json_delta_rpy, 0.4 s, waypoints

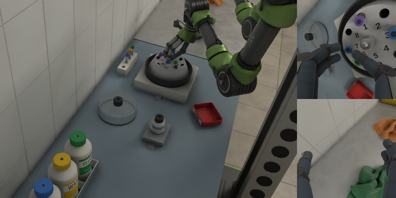R 453 -606 257, 60 -60 -54, -72 -69 -4, 126, tips 0 -75 146, 12 74 147, -12 74 147. L 393 -64 162, 40 35 -85, -43 -75 -51, 19, tips 0 18 145, 12 -18 146, -12 -18 146. Base. Camera 173 1145 973, 18 -74 -65, -94 -32 11

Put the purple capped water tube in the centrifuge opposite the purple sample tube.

{"right": {"position": {"x": -0.1, "y": -0.2, "z": 0.0}, "rotation": {"roll": 0.0, "pitch": -0.1, "yaw": 0.0}}, "left": {"position": {"x": 50.5, "y": -11.2, "z": 46.1}, "rotation": {"roll": -10.2, "pitch": 0.1, "yaw": -4.1}, "grip": 0.20, "thumb": {"thumb_x": 0.0, "thumb_y": 3.3, "thumb_z": 0.0}, "index": {"index_x": 0.0, "index_y": -2.6, "index_z": 0.0}, "middle": {"middle_x": 0.0, "middle_y": -3.0, "middle_z": 0.0}}}
